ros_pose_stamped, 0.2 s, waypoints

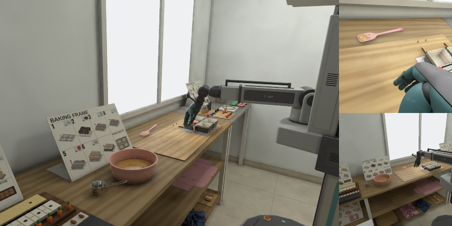R 630 284 141, -12 42 -90, 80 -49 -34, 66, tips 15 7 122, 21 88 123, 4 88 123, -12 89 120, -28 88 105. Base. Camera -222 1418 570, 64 -72 -25, -74 -67 4
pose: {position: {x: 0.6304, y: 0.2839, z: 0.1406}, orientation: {x: -0.862, y: -0.454, z: -0.046, w: 0.221}}
gripper: {position: 0.0657}
thumb: {thumb_x: 0.0151, thumb_y: 0.0074, thumb_z: 0.1218}
index: {index_x: 0.0207, index_y: 0.0881, index_z: 0.1228}
middle: {middle_x: 0.0043, middle_y: 0.0881, middle_z: 0.1230}
ring: {ring_x: -0.0122, ring_y: 0.0888, ring_z: 0.1196}
little: {little_x: -0.0276, little_y: 0.0882, little_z: 0.1046}
base: {forward: 0.0000, left: 0.0000, turn_left: 0.000}

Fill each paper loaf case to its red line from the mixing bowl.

pose: {position: {x: 0.6214, y: 0.3371, z: 0.1408}, orientation: {x: -0.879, y: -0.400, z: -0.051, w: 0.253}}
gripper: {position: 0.0662}
thumb: {thumb_x: 0.0146, thumb_y: 0.0066, thumb_z: 0.1219}
index: {index_x: 0.0206, index_y: 0.0875, index_z: 0.1225}
middle: {middle_x: 0.0043, middle_y: 0.0883, middle_z: 0.1230}
ring: {ring_x: -0.0122, ring_y: 0.0891, ring_z: 0.1197}
little: {little_x: -0.0271, little_y: 0.0883, little_z: 0.1044}
base: {forward: 0.0000, left: -0.0002, turn_left: 0.000}
